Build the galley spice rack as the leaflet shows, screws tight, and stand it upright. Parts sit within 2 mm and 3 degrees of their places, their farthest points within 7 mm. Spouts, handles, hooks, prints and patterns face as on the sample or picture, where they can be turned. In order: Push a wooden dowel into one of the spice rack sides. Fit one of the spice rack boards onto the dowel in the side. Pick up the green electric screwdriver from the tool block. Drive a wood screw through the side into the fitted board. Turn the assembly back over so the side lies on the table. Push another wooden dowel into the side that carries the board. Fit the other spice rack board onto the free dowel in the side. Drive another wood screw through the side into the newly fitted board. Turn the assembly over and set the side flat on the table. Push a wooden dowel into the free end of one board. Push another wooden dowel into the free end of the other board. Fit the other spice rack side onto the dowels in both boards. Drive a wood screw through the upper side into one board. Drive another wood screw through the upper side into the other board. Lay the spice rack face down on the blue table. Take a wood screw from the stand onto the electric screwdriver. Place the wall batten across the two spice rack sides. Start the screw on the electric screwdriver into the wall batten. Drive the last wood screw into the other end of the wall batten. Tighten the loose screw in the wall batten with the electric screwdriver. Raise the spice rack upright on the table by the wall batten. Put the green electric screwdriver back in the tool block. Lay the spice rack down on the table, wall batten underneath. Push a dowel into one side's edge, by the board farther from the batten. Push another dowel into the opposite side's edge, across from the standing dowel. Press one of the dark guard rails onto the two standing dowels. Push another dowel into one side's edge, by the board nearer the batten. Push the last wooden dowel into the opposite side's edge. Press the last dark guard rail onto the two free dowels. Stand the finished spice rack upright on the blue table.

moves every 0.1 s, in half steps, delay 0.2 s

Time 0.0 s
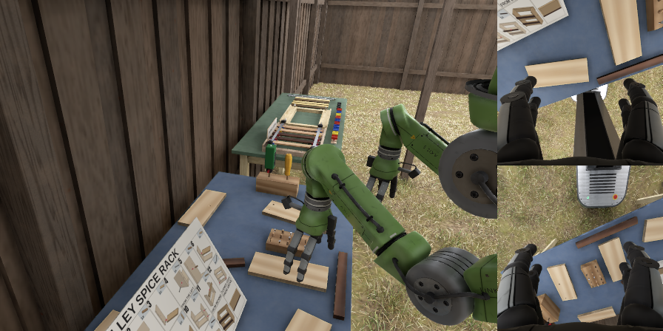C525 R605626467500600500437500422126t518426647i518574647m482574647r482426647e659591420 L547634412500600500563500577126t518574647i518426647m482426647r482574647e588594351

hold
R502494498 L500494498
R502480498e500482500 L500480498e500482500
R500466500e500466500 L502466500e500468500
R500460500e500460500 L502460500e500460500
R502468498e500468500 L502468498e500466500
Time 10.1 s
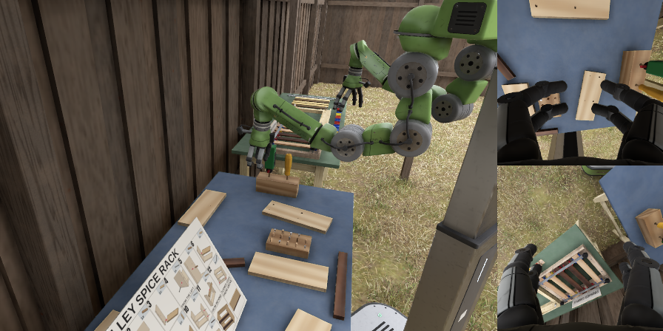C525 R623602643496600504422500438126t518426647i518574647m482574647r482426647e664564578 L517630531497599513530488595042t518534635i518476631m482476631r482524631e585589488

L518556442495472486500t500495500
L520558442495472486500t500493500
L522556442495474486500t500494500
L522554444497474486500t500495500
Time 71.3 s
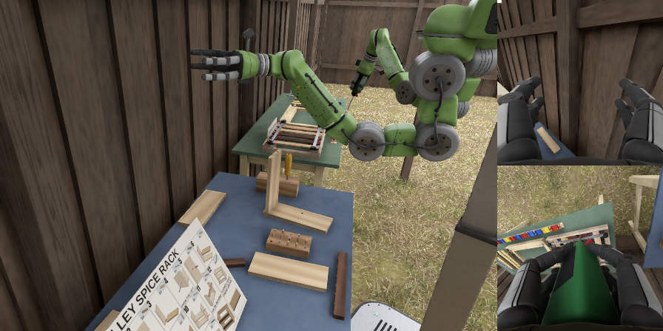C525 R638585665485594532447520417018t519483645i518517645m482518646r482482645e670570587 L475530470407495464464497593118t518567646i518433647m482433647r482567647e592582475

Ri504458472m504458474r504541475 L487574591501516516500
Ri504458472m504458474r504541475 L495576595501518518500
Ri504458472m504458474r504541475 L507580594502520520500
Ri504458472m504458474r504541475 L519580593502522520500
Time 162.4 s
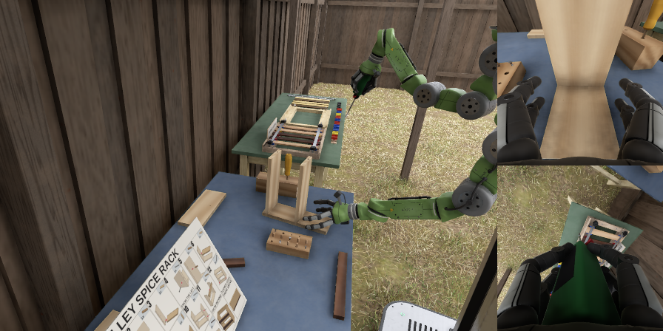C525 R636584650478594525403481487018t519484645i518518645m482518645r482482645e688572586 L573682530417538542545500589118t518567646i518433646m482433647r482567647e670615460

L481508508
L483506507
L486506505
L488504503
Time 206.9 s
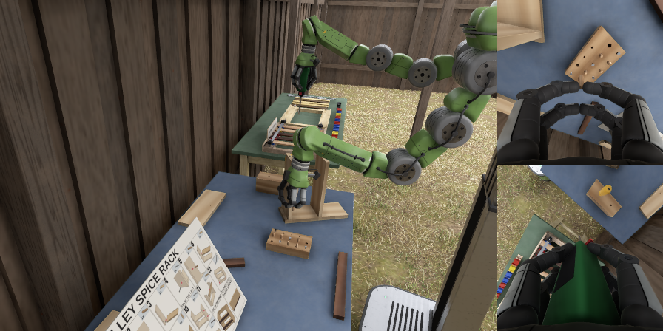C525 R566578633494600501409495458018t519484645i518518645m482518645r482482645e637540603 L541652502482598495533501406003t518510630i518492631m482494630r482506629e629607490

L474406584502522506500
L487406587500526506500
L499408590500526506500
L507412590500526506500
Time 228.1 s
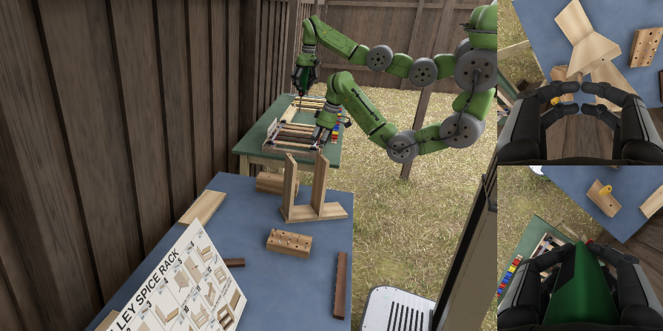C525 R566578633494600501409495458018t519484645i518518645m482518645r482482645e637540603 L574618555481598508458499409000t518508631i518492631m482492630r482509630e636597506

L502530500t500494495i500511493m500510494r500490494
L504534498t500485488i500523482m500522482r500478483
L504534498t500478483i500531472m500531471r500469471
L502534498t500478483i500531472m500531469r500469470
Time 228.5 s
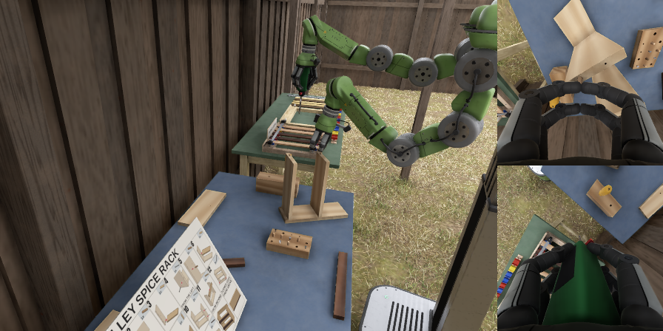C525 R566578633494600501409495458018t519484645i518518645m482518645r482482645e637540603 L574623555481598509458500409000t518507629i518495629m482495630r482506630e637600506

L502532498m500530471
L502530498t501479485r500470472
L502532498i500531474
L502534498
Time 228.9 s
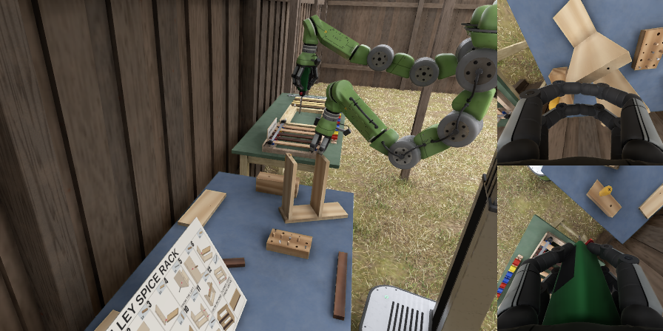C525 R567578633494600501409495458018t519484645i518518645m482518645r482482645e637540603 L574625555481598510458501409000t518506627i518495627m482496629r482505629e638602505

hold
hold
L504496496t500480487i500530476m500530472r500470473
L502462496498500502500t500491500i500519496m500519492r500481493
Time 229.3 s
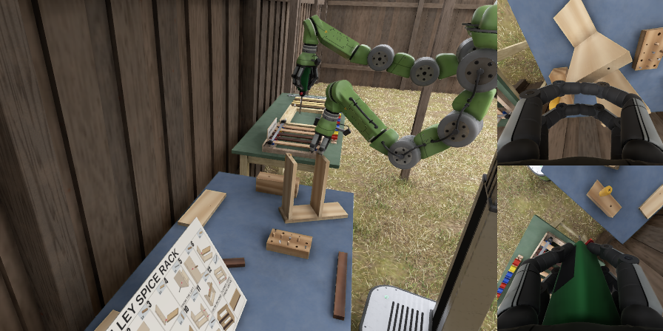C525 R567578633494600501409495458018t519484645i518518645m482518645r482482645e637540603 L574625555481598510458501409000t519505627i518495627m482496629r482505629e637602506

L492452503501502514500t500527519i500478519m500478518r500521518e500484504
L489458509504504520500t500558518i500445518m500448518r500552518e506494502
L493454509505502514500t500556512i500442512m500440512r500560512
L495442508506498504500t500539501i500453502m500454502r500546502
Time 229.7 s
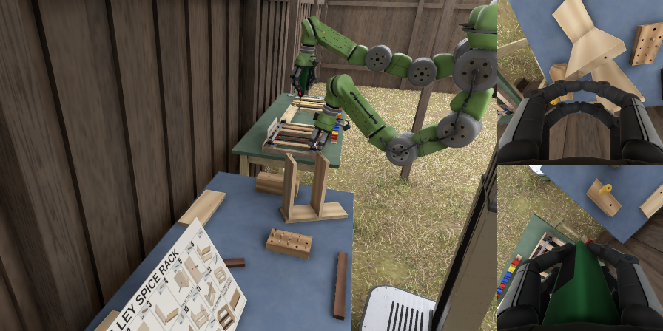C525 R565579634495600501409495458018t519484645i518518645m482518645r482482645e637540603 L572620556477597509457498410009t519516640i518491640m482490640r482511639e637599506

L500442502502498496500i500478497
L508456493497498490500m500492498
L509470491497500490500
L508480493497500492500
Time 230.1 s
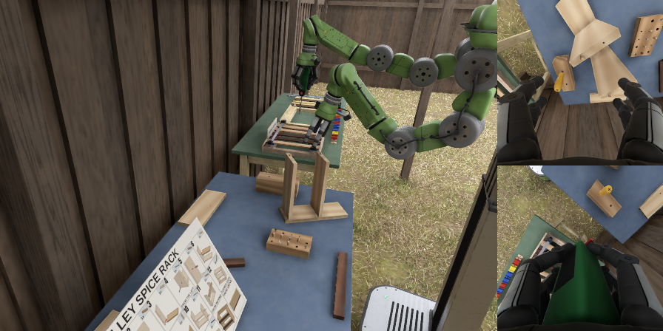C525 R566578633494600501409495458018t519484645i518518645m482518645r482482645e637540603 L572609557475596511457500410115t519566647i518435647m482435647r482565647e635594508

L508486495498500494500
L508490495498498496500
L506494496
hold
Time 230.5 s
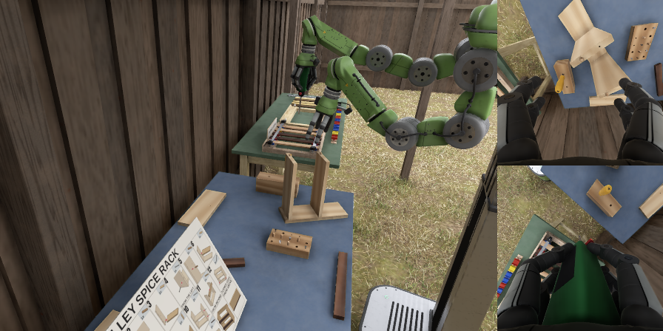C525 R566578633494600501409495458018t519484645i518518645m482518645r482482645e637540603 L573605556481598509457500410117t519567647i518434647m482434647r482566647e635587508

hold
Rt499528485i499458472m499459475r499541475
hold
B502505494
B506513482
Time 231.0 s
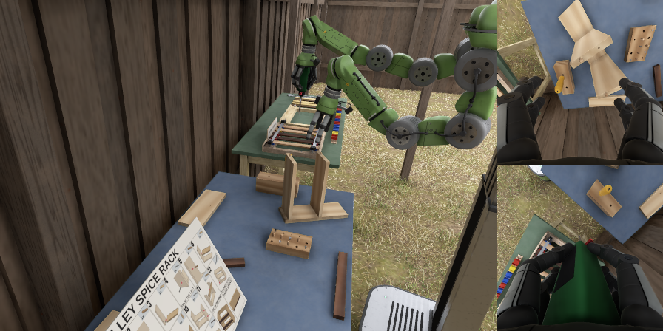C525 R566578633494600501409495458018t519484645i518518645m482518645r482482645e637540603 L573605556481598509458500409117t519567647i518433647m482434647r482566647e635586508

B512524468
B517533457
B521541447
B524547438
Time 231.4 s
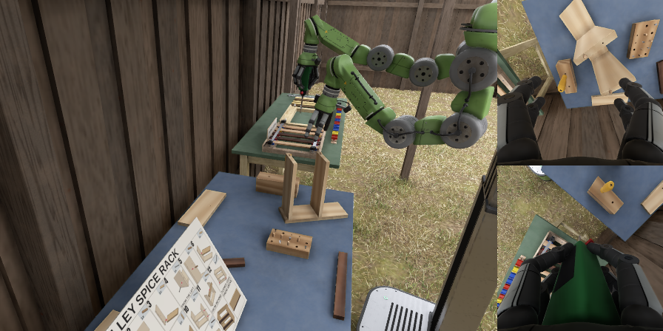C525 R568578636494600501408495462018t520484645i518518645m482518645r482482645e637540603 L573604559481598509455500411117t519567647i518433647m482434647r482566647e630586508

B527552430
B530556425
B531557422
L504498500 B532557422
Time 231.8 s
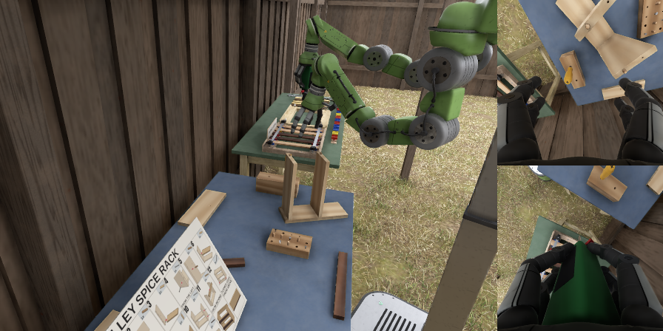C525 R572578646495600502402495480018t520484645i518518645m482518645r482482645e634540601 L561605570483598513439500421117t519567647i518433647m482434647r482566647e611586510

B531556424
B529554427
B526549433
B523543442
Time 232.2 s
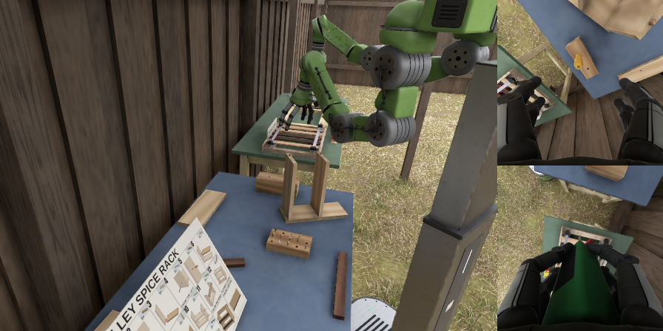C525 R580578657495600503400495500018t520484645i518518645m482518645r482482645e632540601 L555605584486598516424500435117t519567647i518433647m482434647r482566647e588586517

B518536452
B513528463
B509518476
B504508489
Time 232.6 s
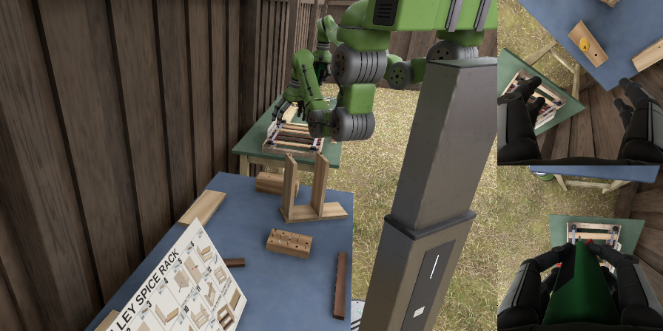C525 R588578666496600504402495518018t520484645i518518645m482518645r482482645e630540600 L550605599490598518413500450117t519567647i518433647m482434647r482566647e572585525

hold
hold
hold
hold
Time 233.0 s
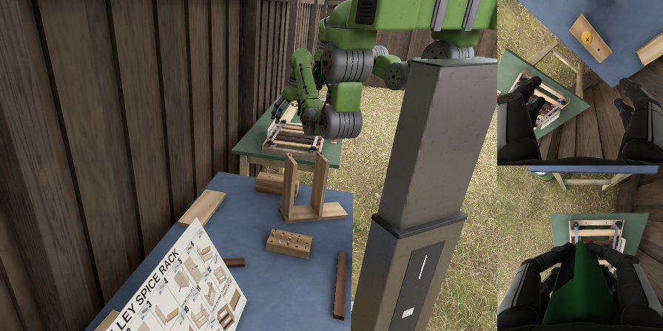C525 R592578669496600504403495524018t520484645i518518645m482518645r482482645e630541600 L549605604491598519410500456117t519567647i518433647m482434647r482566647e568585528

hold
hold
hold
hold
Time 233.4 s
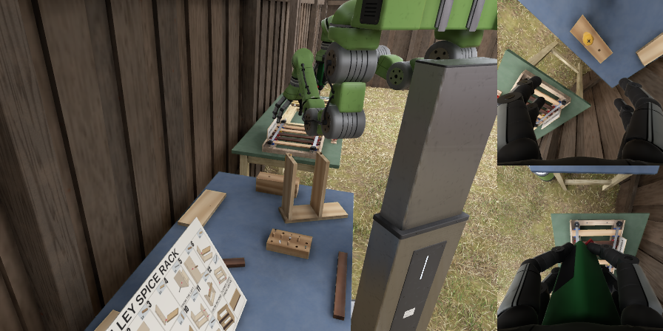C525 R593578668496600504403495524018t520484645i518518645m482518645r482482645e629540600 L551605604490598519410500455117t519567647i518433647m482434647r482566647e568586528

hold
L489508489500504500500
L471520482498506500500e489510493
L454532475496510500500e485506483
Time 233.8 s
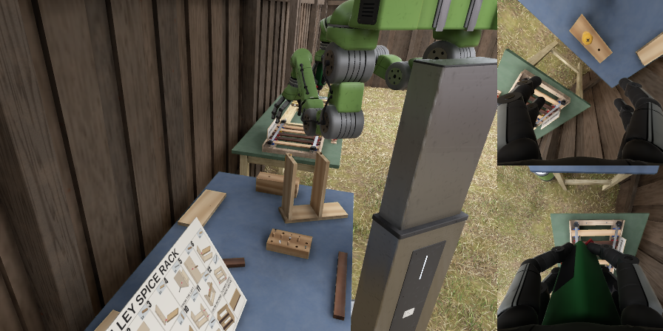C525 R593578669496600504403495524018t520484645i518518645m482518645r482482645e629540600 L550605604491598519410500455117t519567647i518433647m482434647r482566647e568586528

L442542470494512500500e484504477
L429552461494516500500e480512475
L418558456494518500500e478520478
L414560450492518501500e476520478
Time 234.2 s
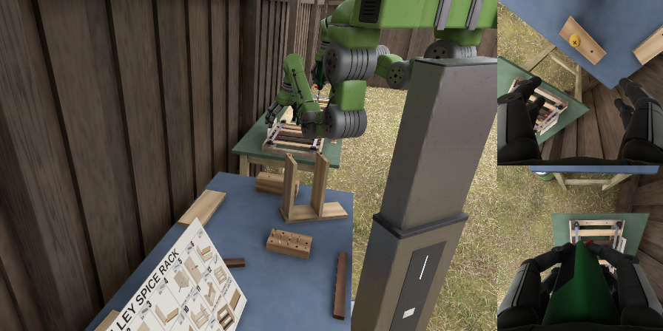C525 R593578669496600504403495524018t520484645i518518645m482518645r482482645e629540600 L541611600492598517408499462117t519567647i518433646m482434647r482566647e565587524

L412562447492518501500e474516478
L411560445494520500500
L413562440494520500500
L415558434494518502500
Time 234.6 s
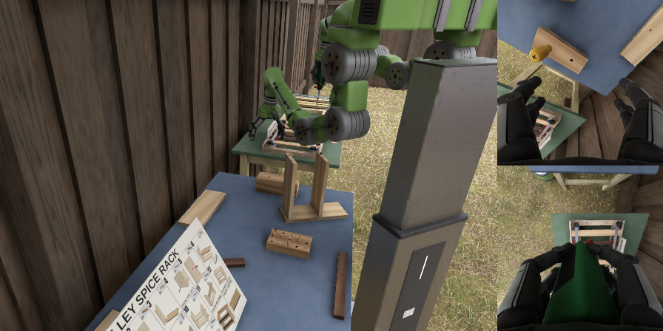C525 R593578669496600504403495524018t520484645i518518645m482518645r482482645e629540600 L523624590494599512403498474117t519567647i518433646m482434647r482566647e560591518

L418558430494518502500
L420556428494520500500
L422554426496520500500
L422554424496520502500
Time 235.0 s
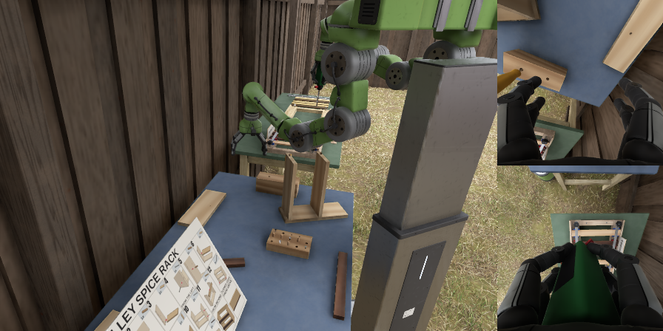C525 R593578669496600504403495524018t520484645i518518645m482518645r482482645e629540600 L505638577496600509401497489117t519567647i518433646m482434647r482566647e556594514

L422554424494518502500
L424554424494518500500
L424552424496520500500
L422552426496520500500
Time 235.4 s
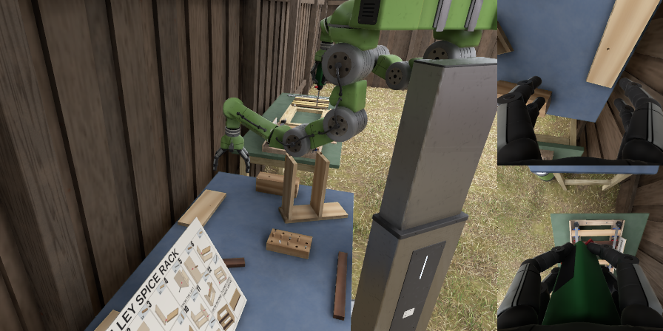C525 R593578668496600504403495524018t520484645i518518645m482518645r482482645e629540600 L490648563497600506400497502117t519567647i518433646m482434647r482566647e550596510

L425552432496518502500
L429548443496516502500
L436542457496516500500
L448538470496514500500
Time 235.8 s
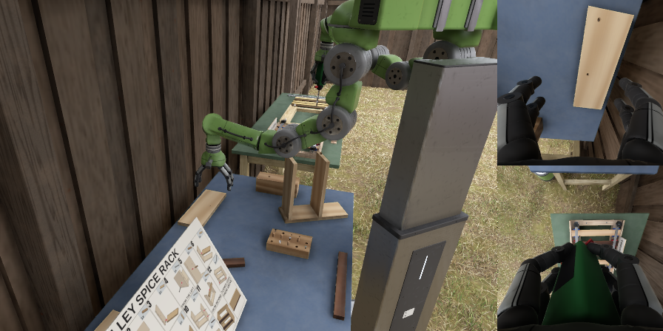C525 R593578668496600504403495524018t520484645i518518645m482518645r482482645e629540600 L473660548499600503401499516117t519567647i518433646m482434647r482566647e540596508

L461536483496512500500
L481534493
L496526498
L504514498
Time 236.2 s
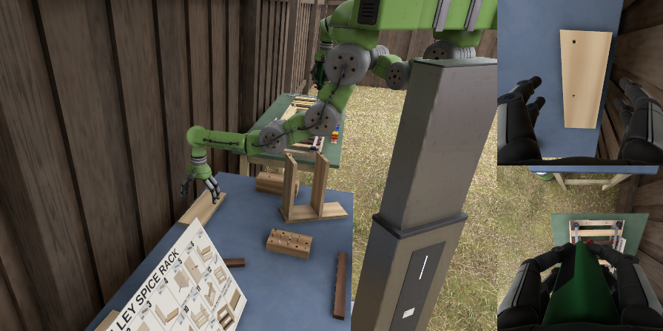C525 R592578668496600505403495524018t520484645i518518645m482518645r482482645e629540600 L459671539501600501404501528117t519567647i518433646m482434647r482566647e529592510

L502500500
L504498500
hold
hold
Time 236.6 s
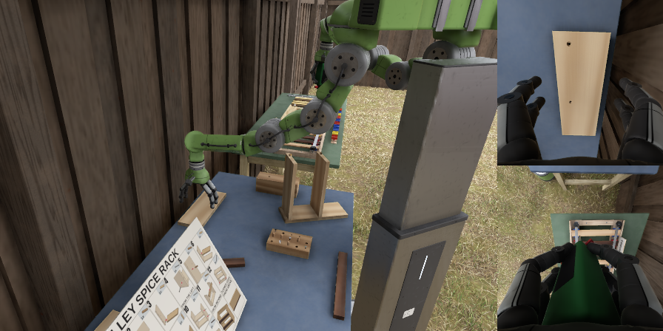C525 R593578669496600504403495524018t520484645i518518645m482518645r482482645e629540600 L458675539500600500404500529117t519567647i518433646m482434647r482566647e527592510

hold
L502496500
L504494500
hold
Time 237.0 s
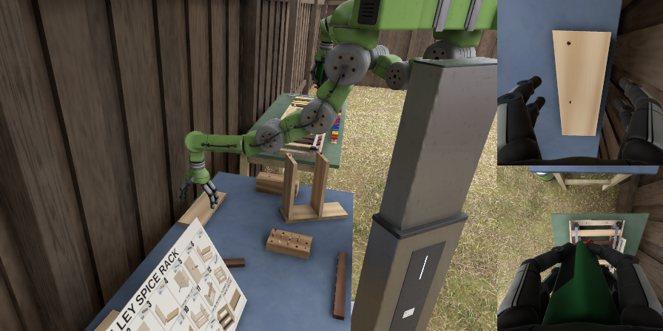C525 R593578668496600504403495524018t520484645i518518645m482518645r482482645e629540600 L458675539500600500404500529117t519567647i518433646m482434647r482566647e528592510

hold
hold
hold
L504512500
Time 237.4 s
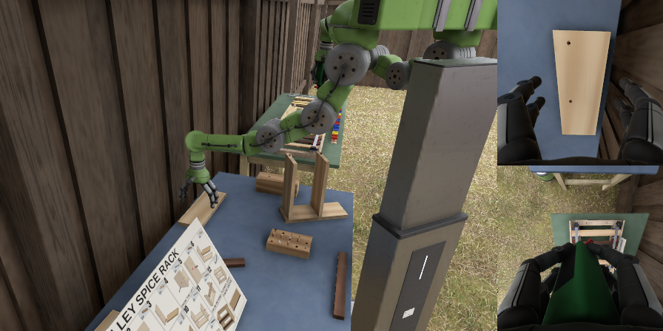C525 R593578668496600504403495524018t520484645i518518645m482518645r482482645e629540600 L458675539500600500404500529117t519567647i518433646m482434647r482566647e528593510

L504526502
L504536502
L504538502
L504538500
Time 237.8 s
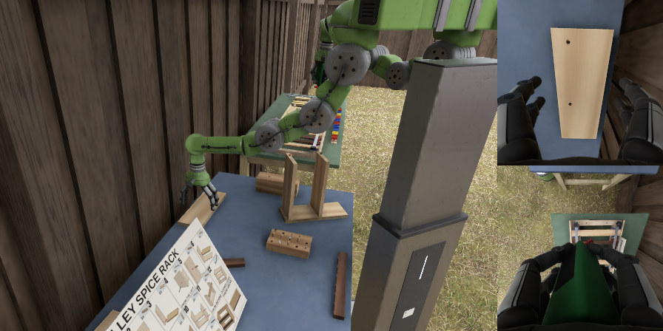C525 R593578668496600504403495524018t520484645i518518645m482518645r482482645e629540600 L458679540500600500404500529117t519567647i518433646m482434647r482566647e527593511

L504532500
L504524498
L504516498
L504508498
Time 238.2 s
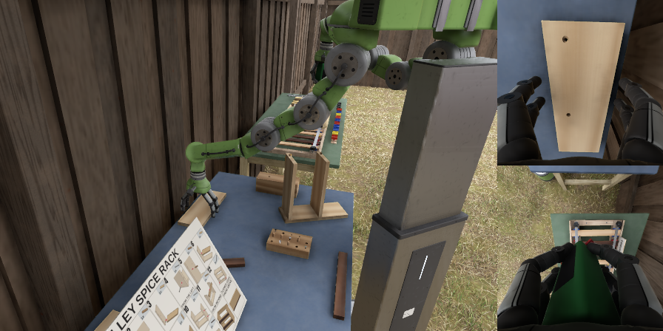C525 R592578668496600504403495524018t520484645i518518645m482518645r482482645e629540600 L459687540501600500404500529117t519567647i518433646m482434647r482566647e524592512

hold
hold
hold
L502496498t500494500i500506500m500506500r500495500
L502496498500502502500t500488500i500512500m500511500r500489500
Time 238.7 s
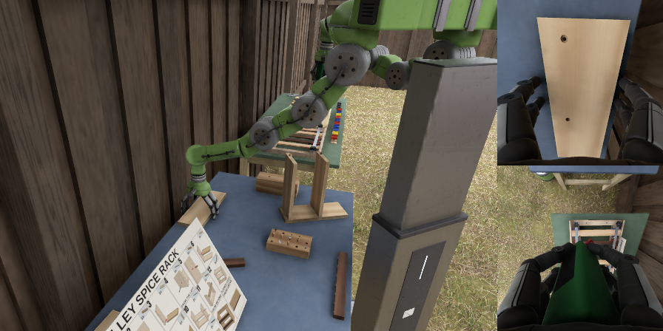C525 R593578668496600504403495524018t520484645i518518645m482518645r482482645e629540600 L459689540500600500404500529117t519567647i518433646m482434647r482566647e523591513

Lt500488500i500512500m500512500r500489500
L504496500500500500500i500511500m500511500r500489500
Lt500501500i500501500m500505500r500501500
Lt500496501i500516501m500515501r500485501
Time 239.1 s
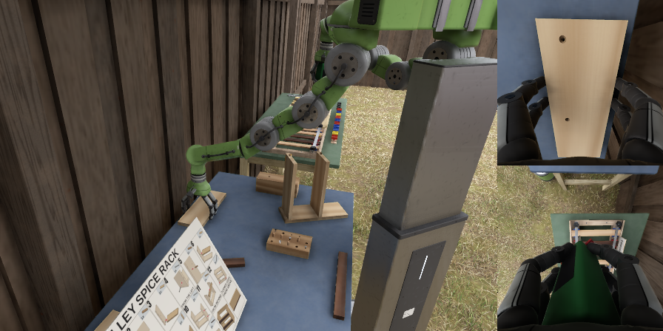C525 R593578668496600504403495524018t520484645i518518645m482518645r482482645e629540600 L458689540500600500405500530097t519557647i518443646m482444646r482557647e523592512

Lt500483502i500532499m500531499r500468499
Lt500471500i500545494m500544494r500453494
Li500543494m500542494r500453494
Li500542494
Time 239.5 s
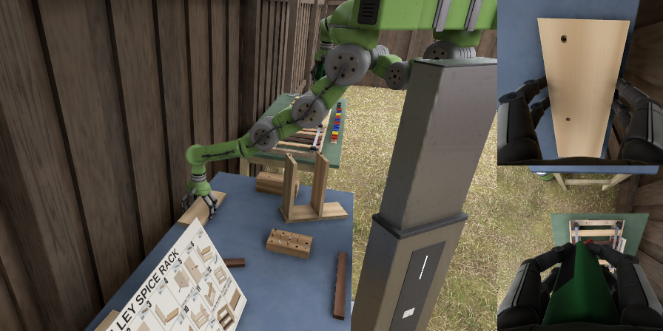C525 R593578668496600504403495524018t520484645i518518645m482518645r482482645e629540600 L459689540500600500404500529094t519557648i518447647m482447647r482557647e523591513

hold
hold
Lm500542494
L504496496
hold
L504496498
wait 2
L504478498
L506458498
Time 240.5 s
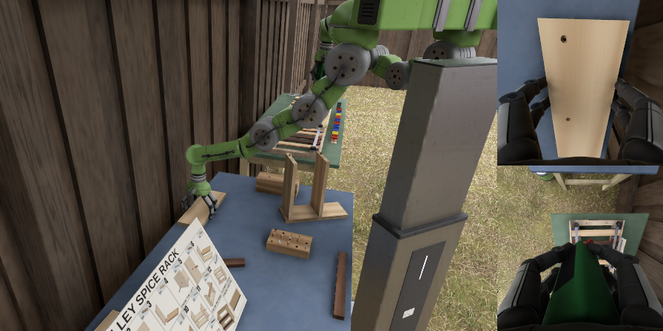C525 R592578668496600504403495524018t520484645i518518645m482518645r482482645e629540600 L459689540500600500404500529093t519556648i518447647m482447647r482556647e523591513

L511442491498498502500
L523434482496494504500
L537430459498490504500
L547428438500486504500
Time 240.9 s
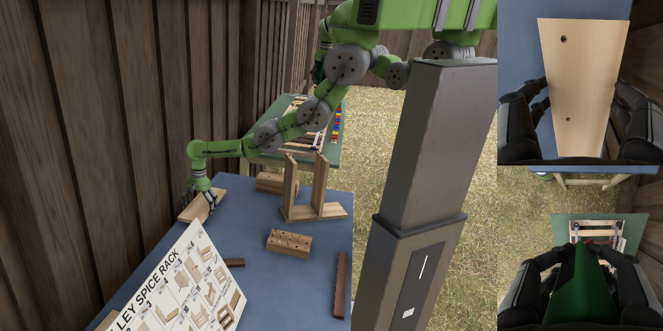C525 R592578669496600504403495524018t520484645i518518645m482518645r482482645e629540600 L459682539499600499404500529093t519556648i518447647m482447647r482556647e528594511

L552430422504484502500
L550432414506484502500
L549436412508482501500
L551436412508482501500
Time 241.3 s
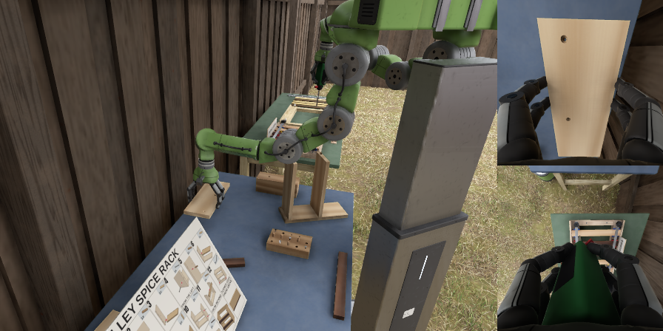C525 R593578669496600504403495524018t520484645i518518645m482518645r482482645e629540600 L468668528496600499402496520093t519556648i518447647m482447647r482556647e543599502

L551436412508482501500
L554434414506482502500
L556434417504484504500
L558436423504484506500
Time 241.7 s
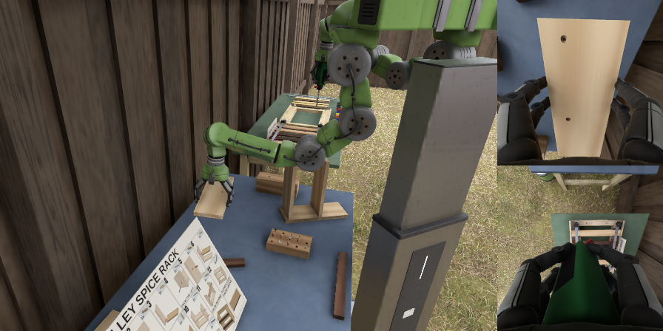C525 R592578668496600504403495524018t520484645i518518645m482518645r482482645e629540600 L478654510493600505400493507093t519556648i518447647m482447647r482556647e558600494

L559442435501484508500
L556446448497484508500
L551454462494486506500
L544462473494488506500
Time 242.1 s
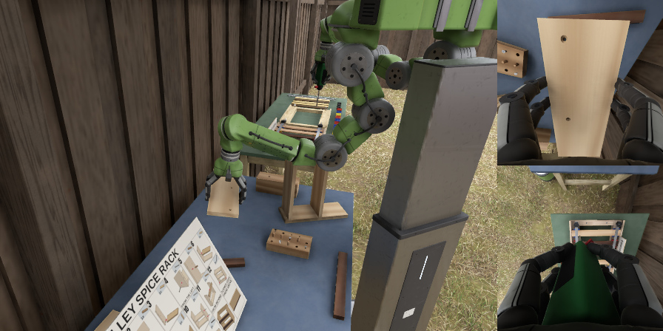C525 R593578668496600504403495524018t520484645i518518645m482518645r482482645e629540601 L489641495488599506401488495093t519556648i518447647m482447647r482556647e572598491

L535472481494492504500
L525478486494494504500
L515488491
hold
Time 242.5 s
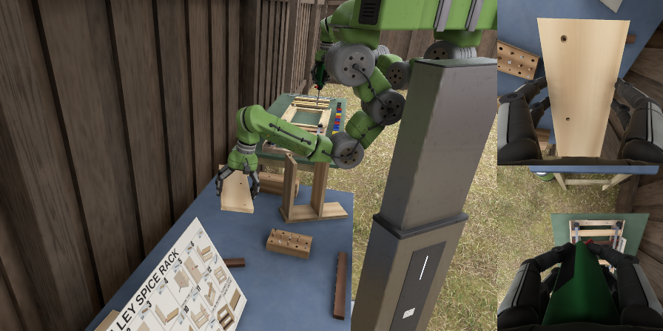C525 R593578668496600504403495524018t520484645i518518645m482518645r482482645e629540601 L498633489482598501402482487093t519556648i518447647m482447647r482556647e583596491

hold
hold
L502498498500500500500
hold
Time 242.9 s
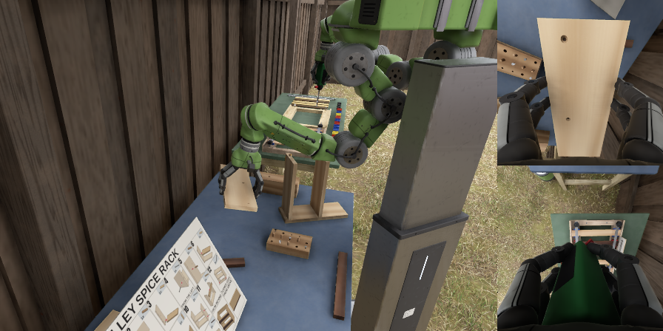C525 R593578668496600504403495524018t520484645i518518645m482518645r482482645e629540601 L500632488481598499403481486093t519556648i518447647m482447647r482556647e585595491

B498498502
B493492508
B485484517
B477475526
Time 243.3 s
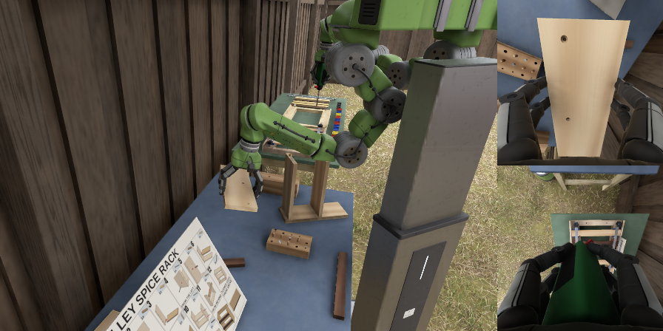C525 R592578668496600504403495524018t520484645i518518645m482518645r482482645e629540600 L500632487481598499403481486093t519556648i518447647m482447647r482556647e585595491

B470467534
B465460540
B461455545
B458451549
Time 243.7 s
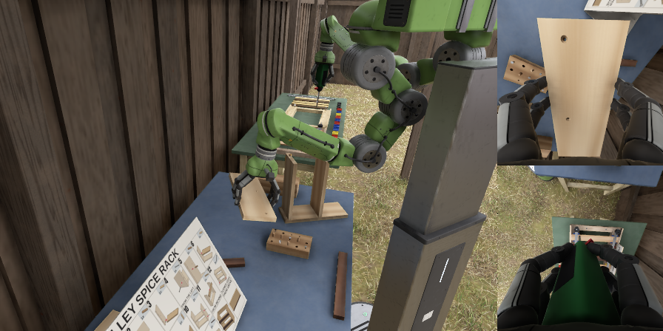C525 R592578660496600504401495516018t520484645i518518645m482518645r482482645e635541596 L516632472482598497404482478093t519556648i518447647m482447647r482556647e598595484

B456449552
B456449552
B457451550
B460454547
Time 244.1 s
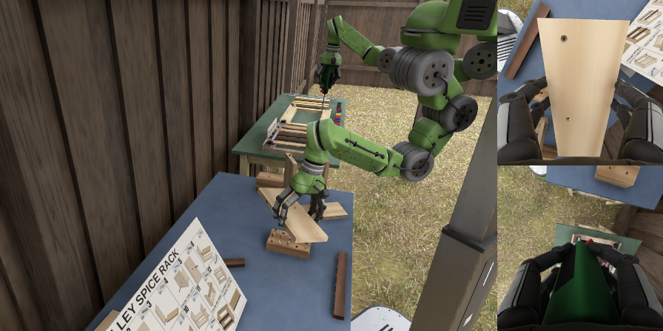C525 R595578645495600503400495501018t520484645i518518645m482518645r482482645e645540589 L547632448482598495409481464093t519556648i518447647m482447647r482556647e625595473

B464458543
B469464536
B475472528
B482480521
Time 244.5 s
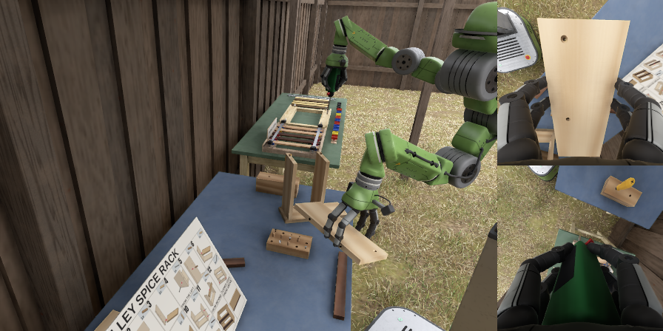C525 R600578633495600503401495488018t520484645i518518645m482518645r482482645e656540583 L578632431483598492414481452093t519556648i518447647m482447647r482556647e653595465

B490489512
hold
hold
hold
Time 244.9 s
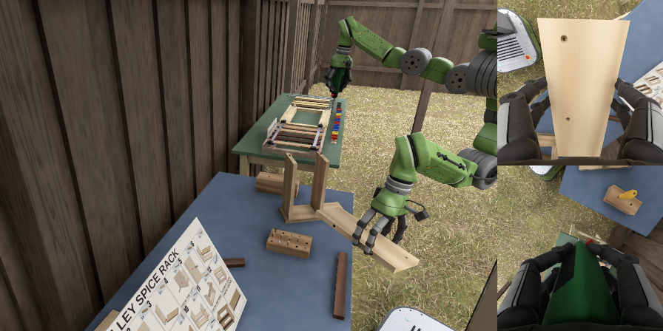C525 R603578628494600502402495483018t520484645i518518645m482518645r482482645e662540581 L591632425483598491417481448093t519556648i518447647m482447647r482556647e666595463

hold
hold
hold
hold
